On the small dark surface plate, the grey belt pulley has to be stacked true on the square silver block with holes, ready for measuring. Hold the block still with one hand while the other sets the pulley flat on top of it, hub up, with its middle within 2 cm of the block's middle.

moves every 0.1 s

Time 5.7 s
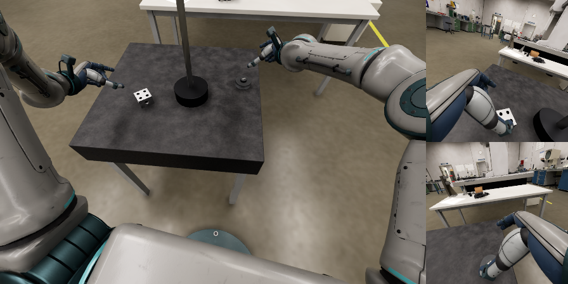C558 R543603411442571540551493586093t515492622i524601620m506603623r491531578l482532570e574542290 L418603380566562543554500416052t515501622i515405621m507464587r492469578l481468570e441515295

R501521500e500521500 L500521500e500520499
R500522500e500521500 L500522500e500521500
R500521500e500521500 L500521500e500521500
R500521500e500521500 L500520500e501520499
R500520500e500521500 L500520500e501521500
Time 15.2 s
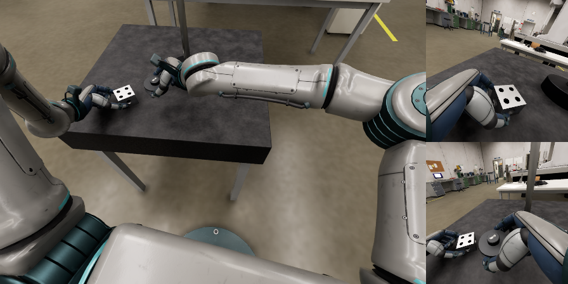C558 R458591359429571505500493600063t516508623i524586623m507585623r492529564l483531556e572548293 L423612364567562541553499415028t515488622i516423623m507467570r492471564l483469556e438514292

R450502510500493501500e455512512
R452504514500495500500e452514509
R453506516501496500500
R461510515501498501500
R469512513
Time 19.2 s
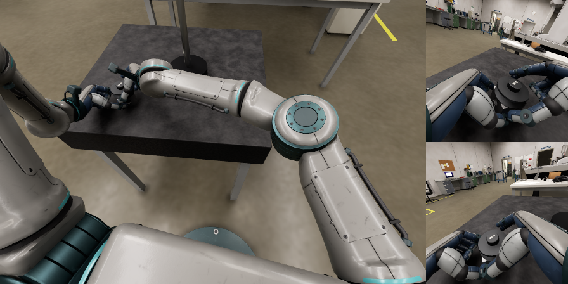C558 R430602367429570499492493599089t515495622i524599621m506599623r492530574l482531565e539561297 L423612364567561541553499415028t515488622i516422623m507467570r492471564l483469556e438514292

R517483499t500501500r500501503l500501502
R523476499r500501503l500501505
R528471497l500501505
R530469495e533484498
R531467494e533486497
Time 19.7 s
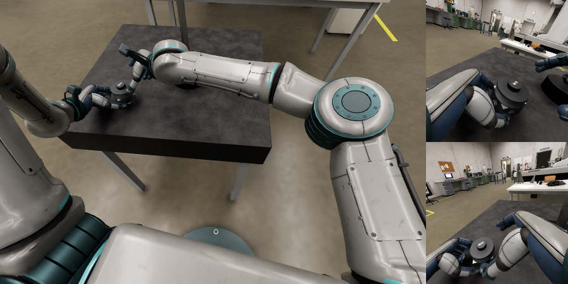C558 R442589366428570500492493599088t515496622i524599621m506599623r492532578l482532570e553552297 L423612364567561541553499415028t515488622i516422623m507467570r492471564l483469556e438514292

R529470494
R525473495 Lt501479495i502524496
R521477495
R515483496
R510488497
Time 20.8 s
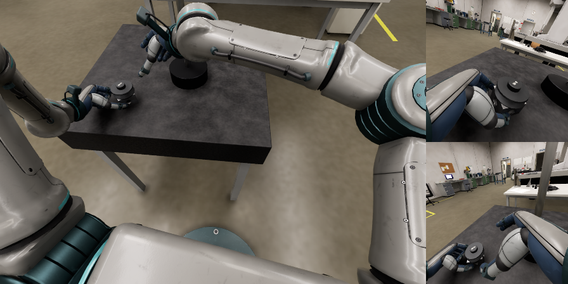C558 R456574363429570499492493599088t515496622i524599621m507599623r492532578l482532570e567545293 L423612364567562541553499415028t516488622i516423623m507467570r492471564l483469556e438514292

L492500505
L489500508
L485500510
L484500511
L484500510
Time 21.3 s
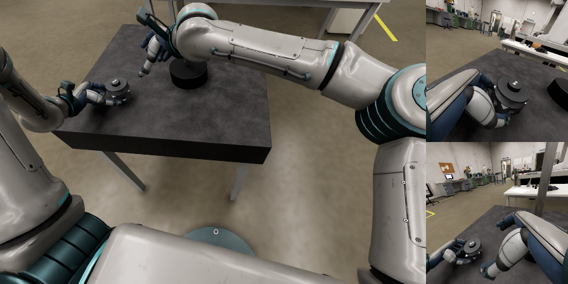C558 R456574363429570499492493599088t515496622i524599621m507599623r492532578l482532570e567545293 L417612369567561541553499415028t516488622i516423623m507467570r492471564l483469556e435516294

L484500510
L487500509
L490500507
L493500504
L495500503
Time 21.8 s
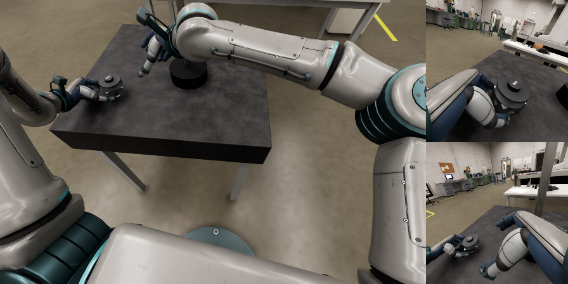C558 R456574363429570499492493599088t515496622i524599621m507599623r492532578l482532570e567545293 L410612373567562541553499415028t516488622i516423623m507467570r492471564l483469556e432519296

hold
hold
hold
Lt500489498i501512499l500500501
Lt500501500i500501500r500500501l499500500
Lt500502500i500498500r501500500l501500500
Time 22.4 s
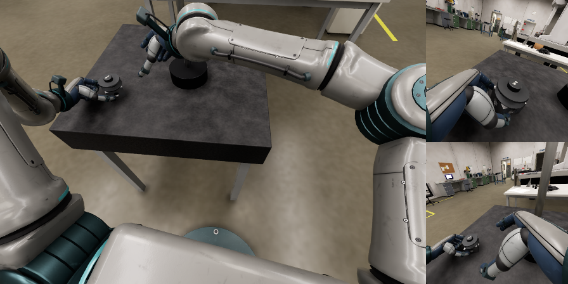C558 R456574363429570499492493599088t515496622i524599621m507599623r492532578l482532570e567545293 L410612373567562541553499415029t516489623i516422623m507467570r492471564l482469556e432520297

Lt500504500i500496500r500500499l501500500
Lt500509499i500488499m500500504r500500503l501500504
Lt500514499i500485498m500498509r499501505l499500505
Lt500507499i500489498r499499509l499500507
Lt500501500i500496499m499497509l500499509
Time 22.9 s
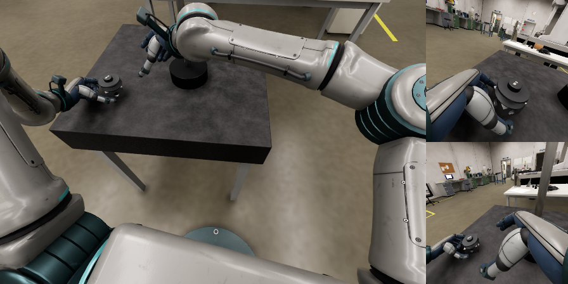C558 R456574363429570499492493599088t515496622i524599621m507599623r492532578l482532570e567545293 L410612373567562542553499415050t516501622i516406621m507466578r492471571l482469562e432520297

L498499498t499508500i500490497m499498507r499498507l500499507
L494497496m500499506r500498504
L487493492m500499504r500499503l500499502
L481488487t500503500l500499502
L477482482m500500502l500500503
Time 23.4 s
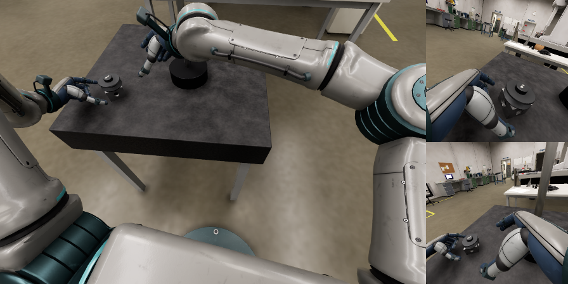C558 R456574363429570499492493599088t515496622i524599621m507599623r492532578l482532570e567545293 L403608368567562542553499415064t515510622i515397618m506464586r492469577l482467568e431518294

L476476479m500500501r500500501
L477471478e505490489
L480469479e511491494
L484469480e514493497
L487472483e514495500
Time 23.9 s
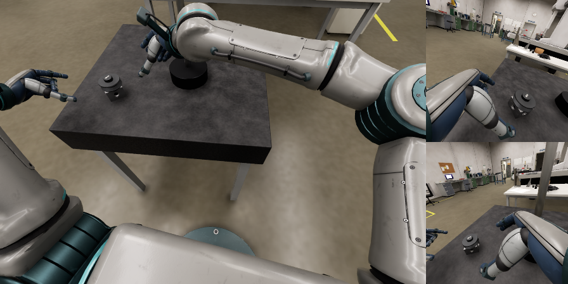C558 R456574363429570499492493599088t515496622i524599621m507599623r492532578l482532570e567545293 L393594358567562542553500415064t515510622i515397618m506464587r492469578l482468570e434513289

L491477487e509496499
L494483491e504496495
L496489495
L498495498
hold
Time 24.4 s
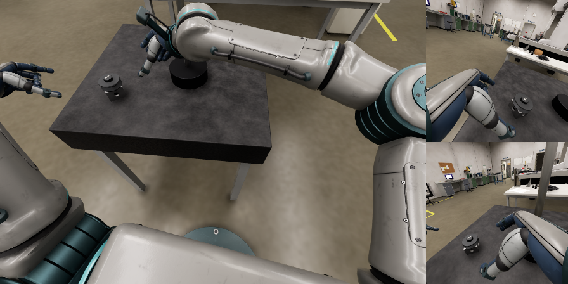C558 R456574363429570499492493599088t515496622i524599621m507599623r492532578l482532570e567545293 L390585353567562542553500415064t515510622i515397618m506464587r492469578l482468570e437511288

hold
hold
hold
hold
hold
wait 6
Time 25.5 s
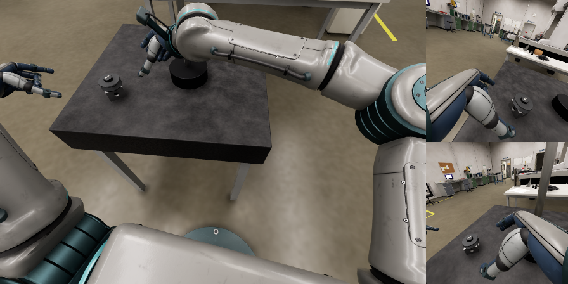C558 R456574363429570499492493599088t515496622i524599621m507599623r492532578l482532570e567545293 L390586354567561542553500415064t515510622i515397618m506464587r492469578l482468570e437511288

hold
hold
hold
hold
hold
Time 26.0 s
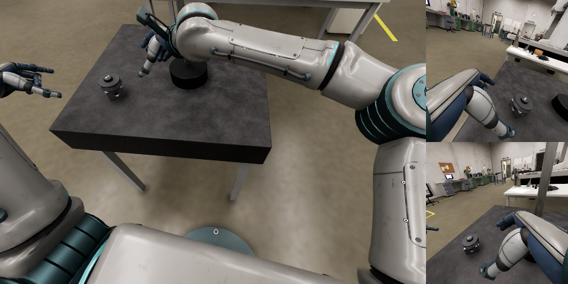C558 R456574363429570499492493599088t515496622i524599621m507599623r492532578l482532570e567545293 L390586354567561542553500415064t515510622i515397618m506464587r492469578l482468570e437511288

done
